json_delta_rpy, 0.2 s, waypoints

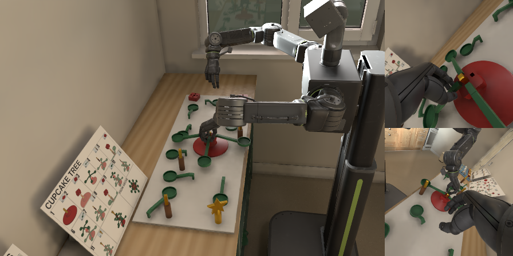R 503 -219 214, -8 4 -100, -1 100 4, 27, tips 13 19 105, 20 59 105, 5 59 105, -9 34 56, -18 33 50. L 508 35 80, 5 6 -100, -100 -1 -5, 11, tips 12 -25 105, 20 -48 106, 5 -48 106, -8 -36 47, -18 -35 43. Base. Camera 249 1221 991, 22 -79 -57, -97 -21 -8

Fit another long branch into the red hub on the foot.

{"right": {"position": {"x": -0.1, "y": -0.1, "z": 0.1}, "thumb": {"thumb_x": 0.2, "thumb_y": 0.4, "thumb_z": 0.0}, "index": {"index_x": 0.0, "index_y": -0.3, "index_z": 0.0}, "ring": {"ring_x": 0.0, "ring_y": 0.0, "ring_z": 0.1}, "little": {"little_x": 0.3, "little_y": 0.0, "little_z": 0.0}}, "left": {"position": {"x": 0.0, "y": 0.3, "z": 0.8}, "grip": 0.21, "thumb": {"thumb_x": 0.0, "thumb_y": 5.0, "thumb_z": 0.0}, "index": {"index_x": 0.1, "index_y": -7.0, "index_z": 0.0}, "middle": {"middle_x": 0.0, "middle_y": -6.5, "middle_z": 0.0}, "ring": {"ring_x": -0.1, "ring_y": -0.1, "ring_z": 0.9}, "little": {"little_x": 0.2, "little_y": 0.0, "little_z": 1.0}}, "base": {"forward": 0.1, "left": 0.0, "turn_left": 0.0}}
